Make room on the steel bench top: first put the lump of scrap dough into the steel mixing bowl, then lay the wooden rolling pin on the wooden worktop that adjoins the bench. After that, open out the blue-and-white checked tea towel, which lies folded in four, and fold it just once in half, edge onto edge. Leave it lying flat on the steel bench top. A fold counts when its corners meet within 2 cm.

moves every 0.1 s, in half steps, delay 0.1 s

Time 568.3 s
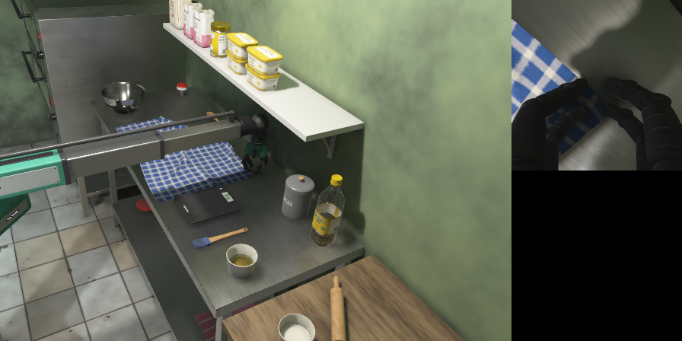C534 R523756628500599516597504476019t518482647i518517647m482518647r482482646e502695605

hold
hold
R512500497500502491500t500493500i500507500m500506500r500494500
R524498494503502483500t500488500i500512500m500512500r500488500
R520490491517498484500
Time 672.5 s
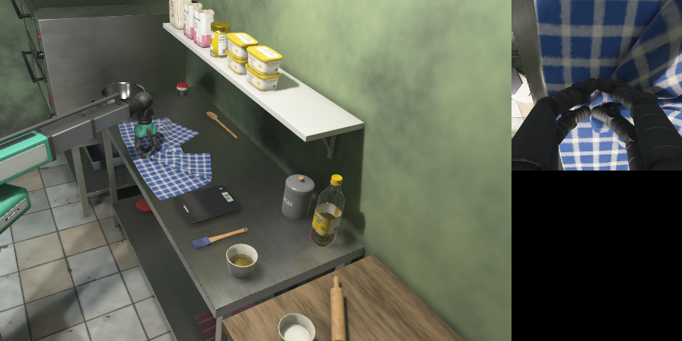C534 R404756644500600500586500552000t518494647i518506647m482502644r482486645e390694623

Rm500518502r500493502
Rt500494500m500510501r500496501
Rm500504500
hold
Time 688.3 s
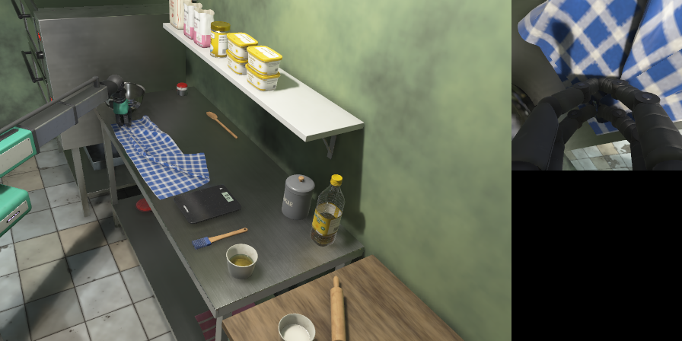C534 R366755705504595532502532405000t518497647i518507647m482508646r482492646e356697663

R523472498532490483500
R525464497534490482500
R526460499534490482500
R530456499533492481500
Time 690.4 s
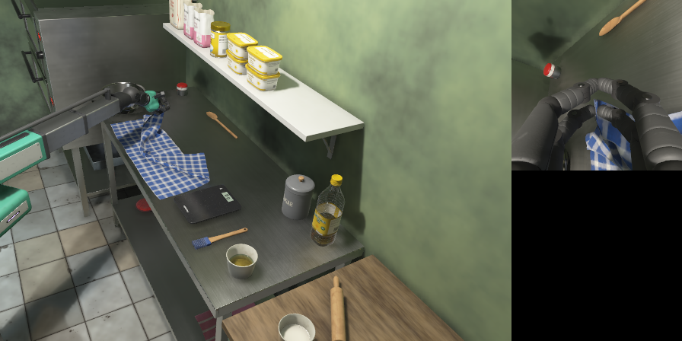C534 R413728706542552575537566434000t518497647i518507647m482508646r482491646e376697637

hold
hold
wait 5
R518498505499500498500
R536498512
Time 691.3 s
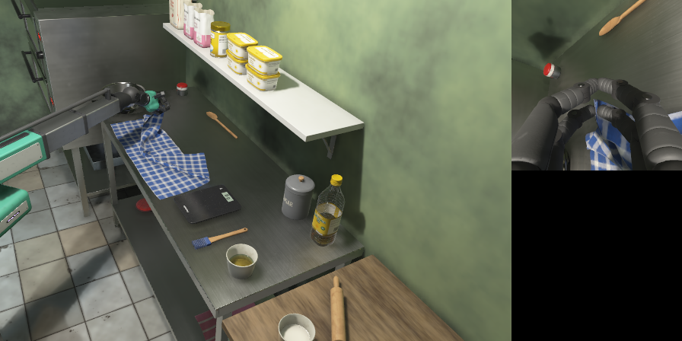C534 R413728706542552575537566434000t518497647i518507647m482508646r482491646e376697637

R549500515
R554504517497502499500
R556510516494502501500
R552518514490502502500
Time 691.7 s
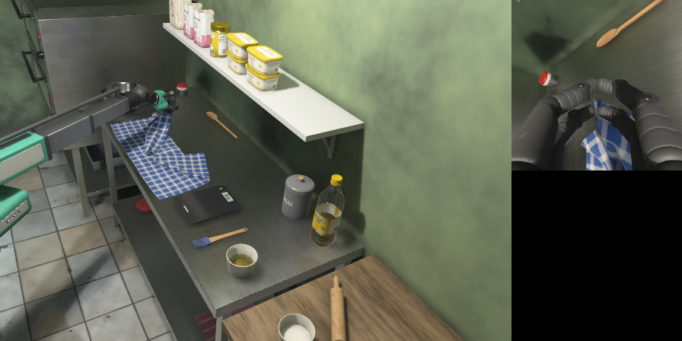C534 R424729710543553574537564433000t518497647i518507647m482508646r482491646e385697641

R544518511489502505500
R535516510491500504500
R522510505
R507504501498500501500
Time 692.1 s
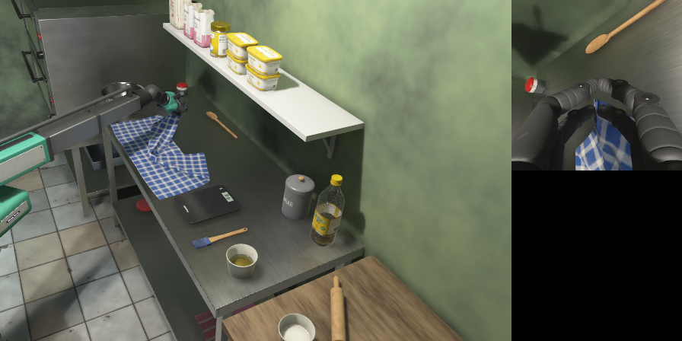C534 R433733712541559570535560428000t518497647i518507647m482508646r482491646e395697647

hold
hold
hold
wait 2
R480494496504500498500
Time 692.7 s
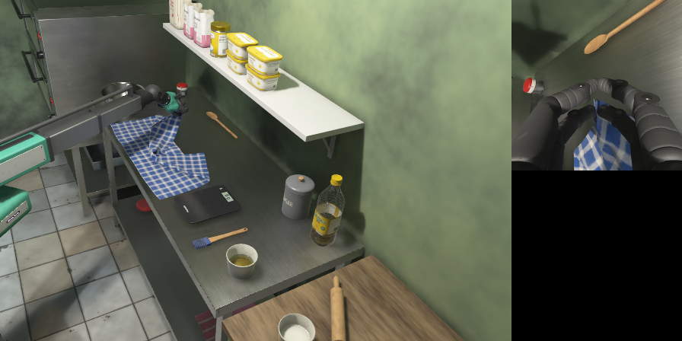C534 R433733712541559569535560428000t518497647i518507647m482508646r482491646e396697648

R460488490507500497500
R442482484510498498500
R433480484512498497500
R429480484512498497500
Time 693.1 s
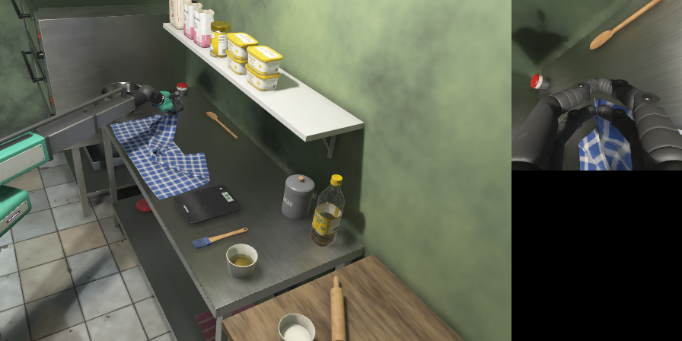C534 R426731710542555572536563431000t518497647i518507647m482508646r482491646e388697644

R429482484511498500500
R429486488509496500500
R426490492507494501500
R427498494504494505500
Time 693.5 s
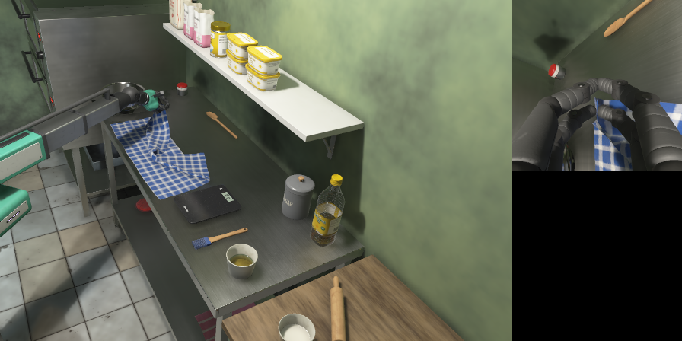C534 R410727707541549577538568437000t518497647i518507647m482508646r482491646e374697637

R428506495500494509500
R431518498494492511500
R434528499489492514500
R439538501483494516500
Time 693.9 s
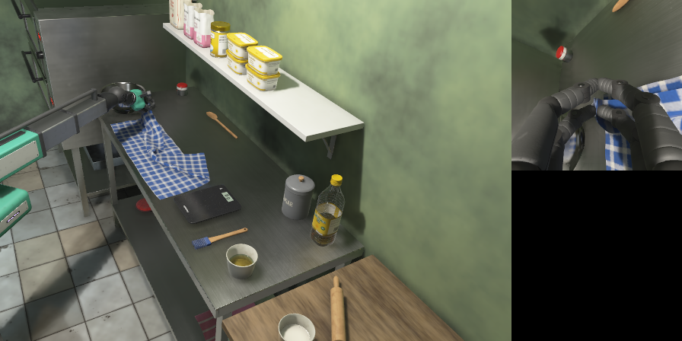C534 R393728706534551579537570439000t518497647i518507647m482508646r482491646e363697634

R442544502478494519500
R447548504473494519500
R453550504471494518500
R460546503471496518500
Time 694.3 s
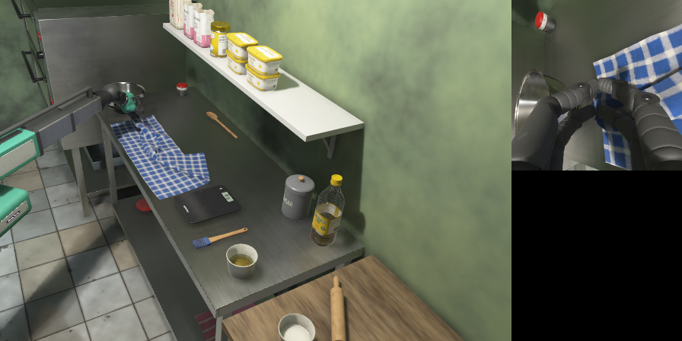C534 R380738706523567571531564430000t518497647i518507647m482508646r482491646e357697639

R469536503475498513500
R483520501485498507500
R496506500
hold
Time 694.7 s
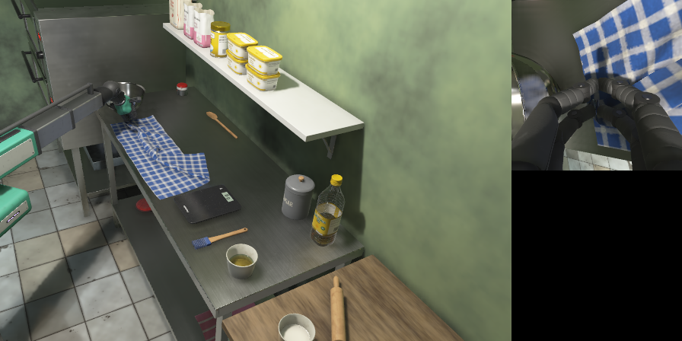C534 R373746706515579559527554420000t518497647i518507647m482508646r482491646e356697646

hold
R493510503491498504500
R485522505482496508500
R479526507478496510500
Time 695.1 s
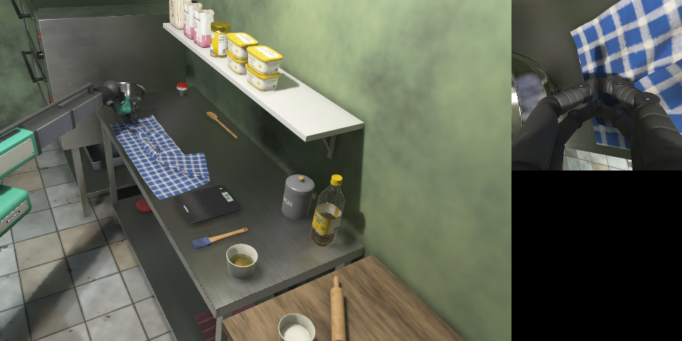C534 R372747706513581557527552419000t518497647i518507647m482508646r482491646e356697648

R478526505476494511500
R481526506474494510500
R484524507473496508500
R485520507475496507500
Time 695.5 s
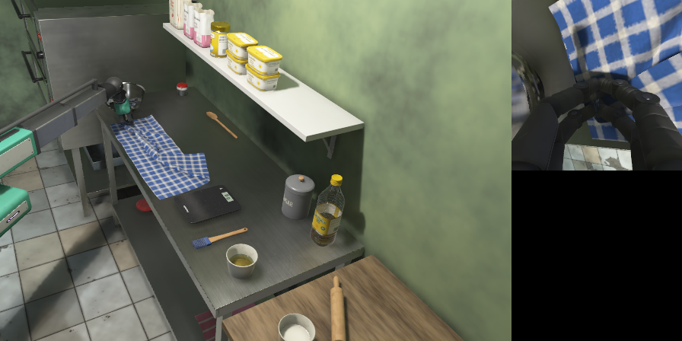C534 R367752707505591541527538412000t518497647i518507647m482508646r482492646e357696658

R486516504477496508500
R493510503485498505500
hold
hold
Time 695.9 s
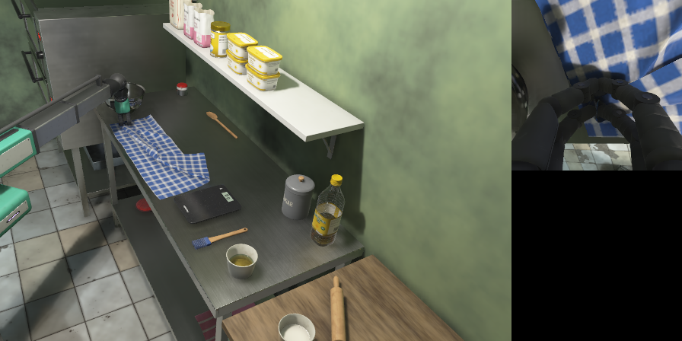C534 R365756708500597526528525407000t518497647i518507647m482508646r482491646e358697668

hold
Rt500513493i500480490m500485492r500517492
Rt500501497i500493495m500495497r500506496
Rt500488499i500507499m500508500r500493500
Rt500484500i500513500m500512501r500489501
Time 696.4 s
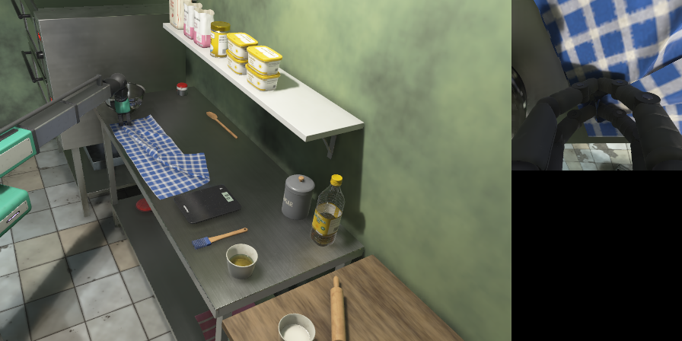C534 R365756708499597525528524407000t518495646i518507646m482508645r482491645e358697668

Rm500514502r500488502
Rm500512502r500493501
Rm500510501
Rm500508502
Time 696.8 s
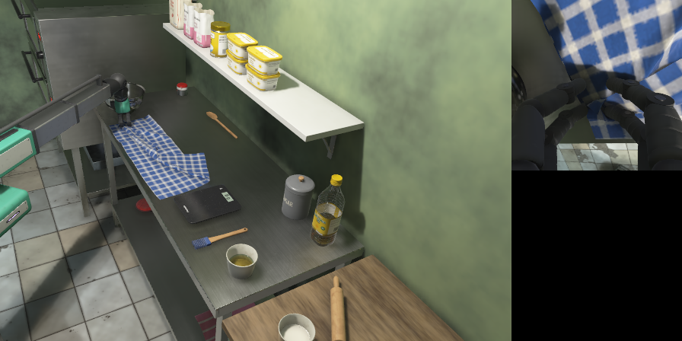C534 R365756708500597525528525407023t518480647i518519647m482518646r482480647e357697668

Rm500508502
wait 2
R503500507
R506500513m500508503
R507500516
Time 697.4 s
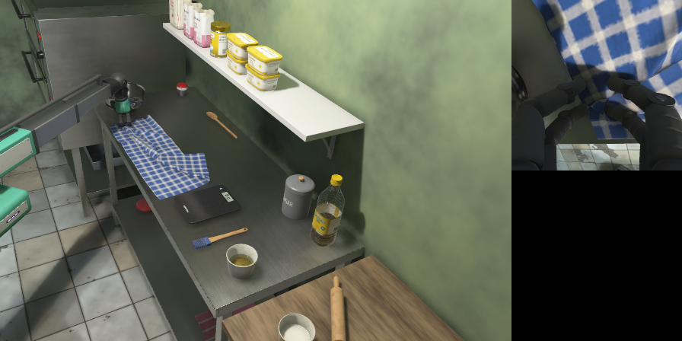C534 R365756708499597525528524407024t518480647i518520647m482521645r482480647e358697669

R508500518
R508502518m500506503
R507502516
R504500514
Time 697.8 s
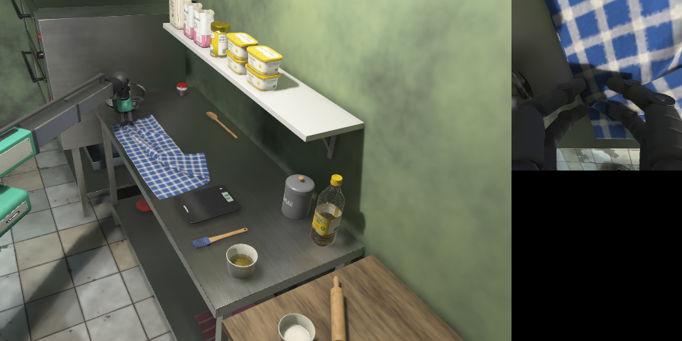C534 R366756712499597525528524407024t518480647i518520647m482521646r482480647e359697672

Rm500506504
R502502504
hold
hold
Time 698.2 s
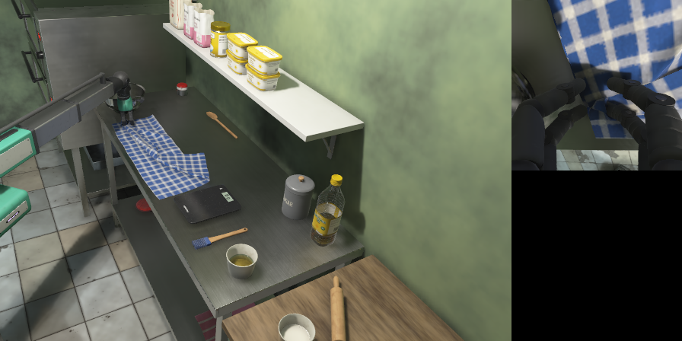C534 R366756712499597525528524407024t518480647i518520647m482519646r482480647e359697674

hold
R500500504
R500496504m500509503
R500494504
hold
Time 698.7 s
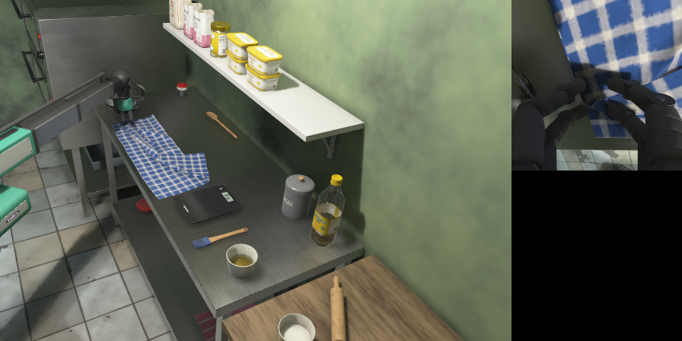C534 R366755713499597525528524407024t518480647i518520647m482520647r482480647e359696674

hold
hold
R503502501495502509500m500505501
R504504500489504518500m500504501
R502504499486504522500m500504500
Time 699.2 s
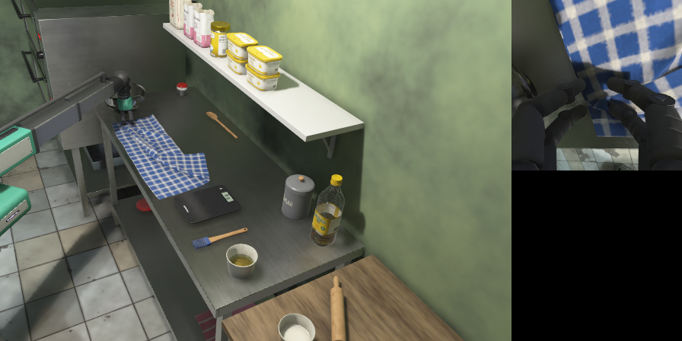C534 R366755713497597524526524406024t518480647i518520647m482522648r482480647e361696674

R494500496486502522500m500503500
R483498492491502515500
R473498488496502506500m500500499
R465498485m500496499
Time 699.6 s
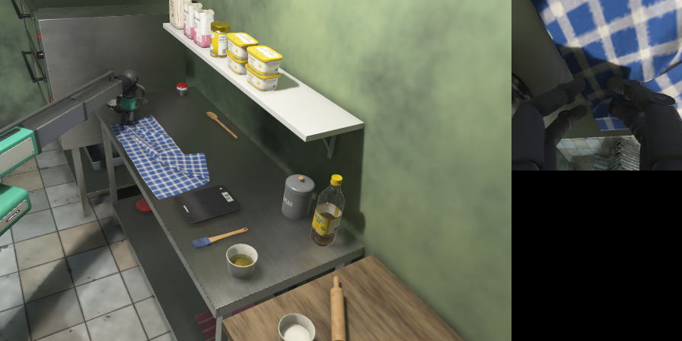C534 R365756712483597515521518404024t518480647i518520647m482525648r482480647e367696679

R463500486m500496499
R464500488
R464500488m500498500
R466500487
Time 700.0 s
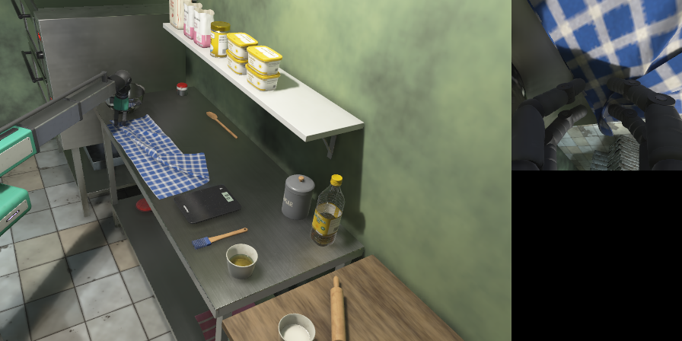C534 R357756708483597514521518404024t518480647i518520647m482521647r482480647e360696676

R466500487m500499500
R464500488
R465500490
R466500489
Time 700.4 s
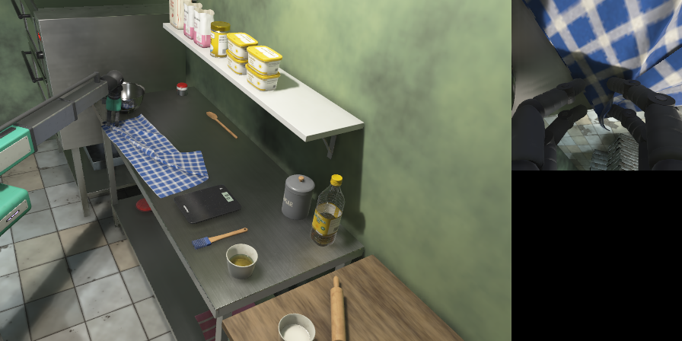C534 R349756706483598514521518404024t518480647i518520647m482520647r482480647e352696673

R471500489
R481500493
hold
hold
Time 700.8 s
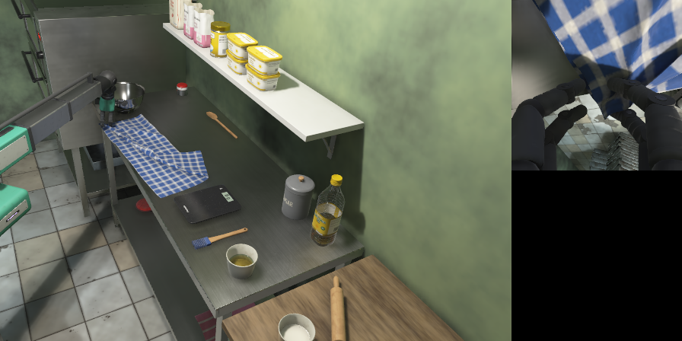C534 R343756703483598514521518404024t518480647i518520647m482520647r482480647e347696670

hold
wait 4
R500502500
hold
hold
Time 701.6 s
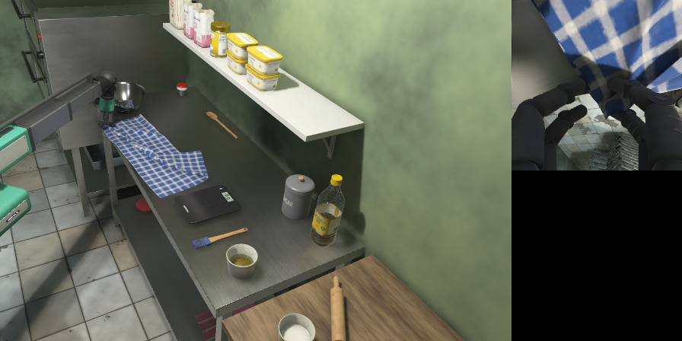C534 R343756703483597514521518404024t518480647i518520647m482520647r482480647e347696670

hold
R509500505
R519500509
R526500508
R526500508
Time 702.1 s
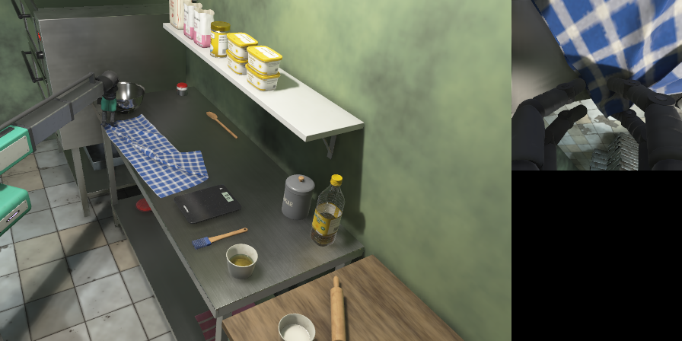C534 R345756705483597514521518404024t518480647i518520647m482520647r482480647e349696671

R526500510i500501500
R526500510
R526500510
R525500511
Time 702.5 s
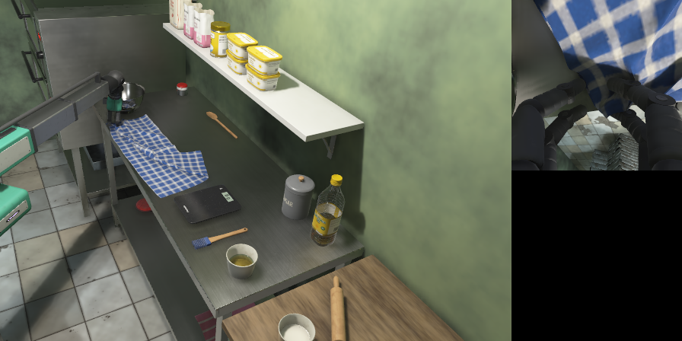C534 R351756707483597514521518404024t518480647i518520647m482520647r482480647e354696674

R525500511
R526500508
R526500508
R524500509
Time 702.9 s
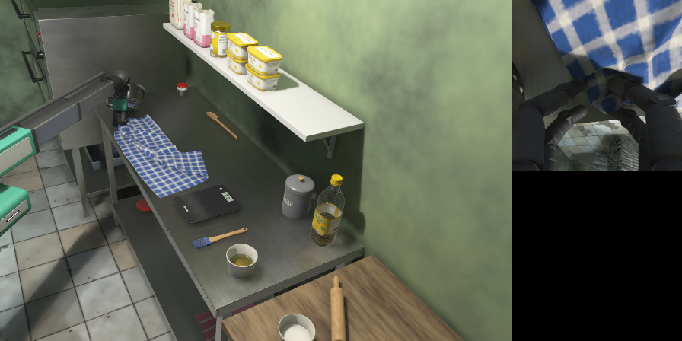C534 R357756709483597514521518404024t518480647i518520647m482520647r482480647e359696676

hold
R503500501
hold
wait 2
R492500497
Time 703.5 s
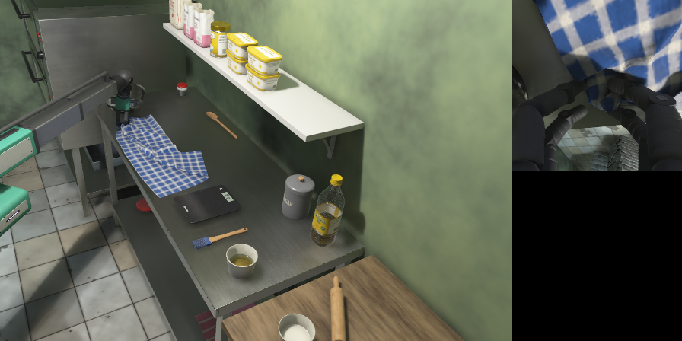C534 R359756710483597514521518404024t518480647i518520646m482520647r482480647e362696677

R484500494
R481500491
R483500492
R483500492
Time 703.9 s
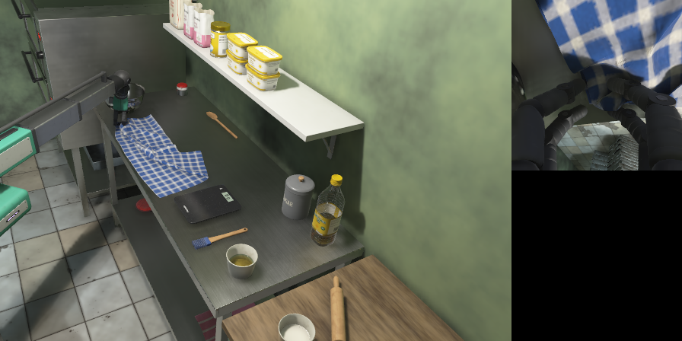C534 R356756708483597514521518404024t518480647i518520646m482520647r482480647e359696676

R483500492
hold
R497500499
hold
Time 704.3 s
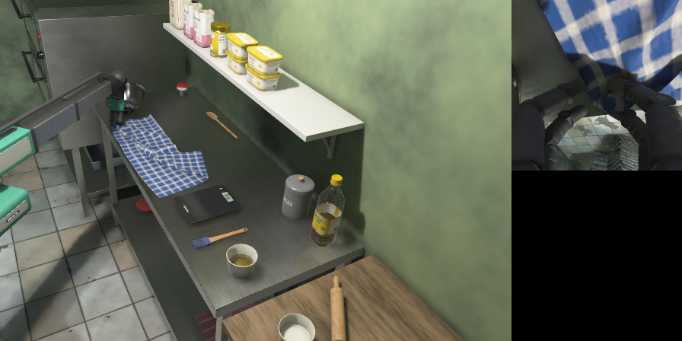C534 R353756707483597514521518404024t518480647i518520646m482520647r482480647e357696674

hold
R500498500
R500492500
R500490500
R500494500
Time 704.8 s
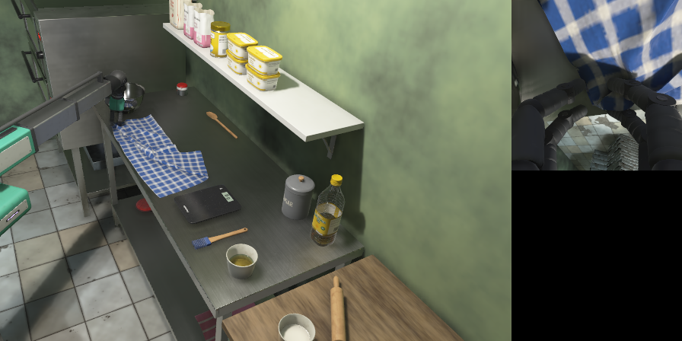C534 R353755707483597514521518404024t518480647i518520647m482520647r482480647e357695674

hold
hold
R487500495
R471500489
R461498487
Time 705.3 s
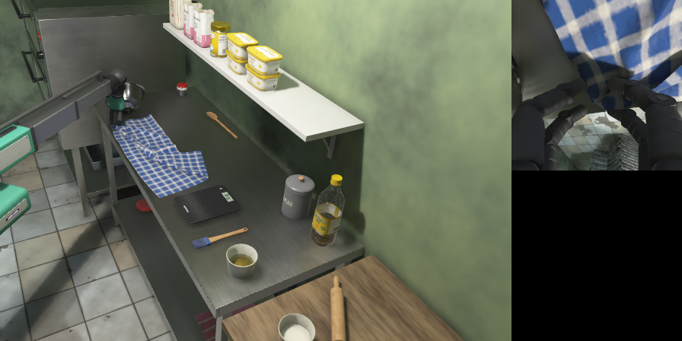C534 R352755707483597514521518404024t518480647i518520647m482520647r482480647e356695674

R460498485
R462500480505500498500
R469498475511500495500
R480494472520500491500
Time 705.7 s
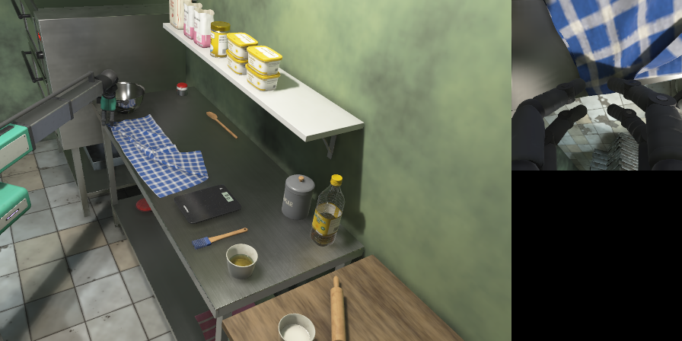C534 R344754703484597516521519404024t518480647i518520647m482520647r482480647e347694669

R494490472525498488500
R502486471529498487500
R505484472529500487500
R503480472527500488500
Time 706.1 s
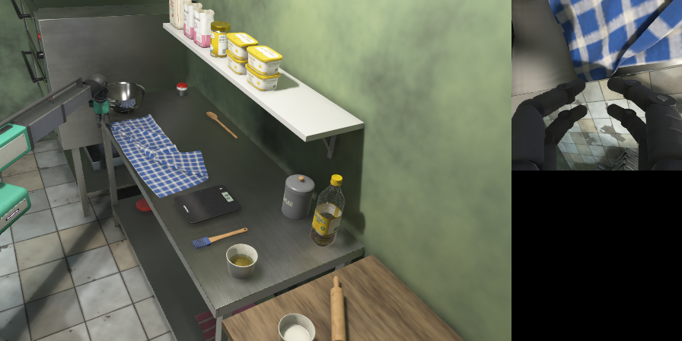C534 R342752697492594533524534409025t518480647i518520647m482520647r482480647e341694653

R503480477523500487500
R502486486514500492500
hold
hold
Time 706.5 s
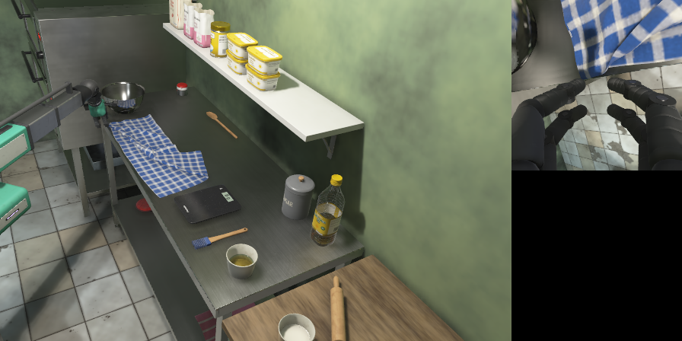C534 R342748693499588548528547416025t518480647i518520647m482520647r482480647e337694639

hold
R508492494507500492500t500496500i500504500m500503500r500496500
R522484490516498482500t500493500i500507500m500507500r500493500
R538472483523496474500
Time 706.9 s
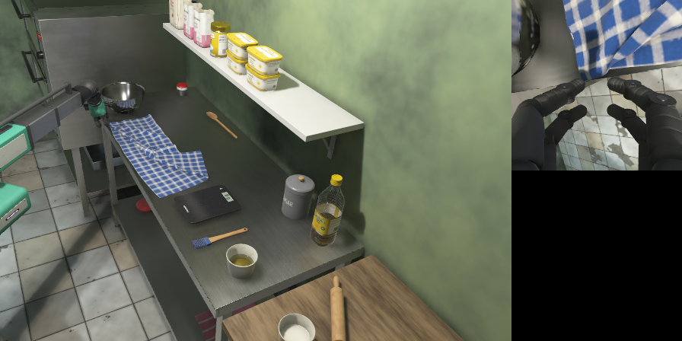C534 R343747693501586550529548417026t518479647i518521647m482521647r482479647e337694637

R558466478525494467500
R582470472517492464500
R599480471507490466500
R609488470499488470500
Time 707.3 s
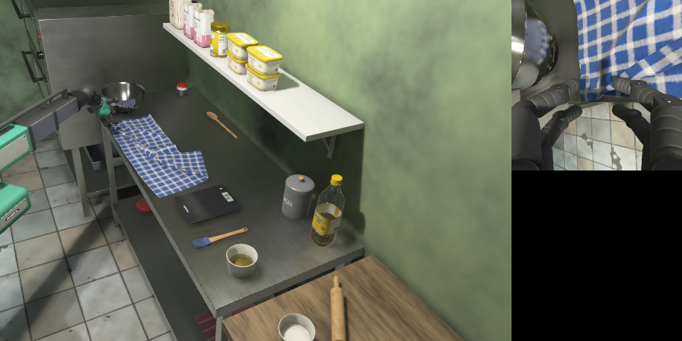C534 R357741688518575563544551427038t518473647i518527647m482527647r482473647e339694625

R613492468496488471500
R613492468496488471500
R612492471494490472500
R612492471492490473500
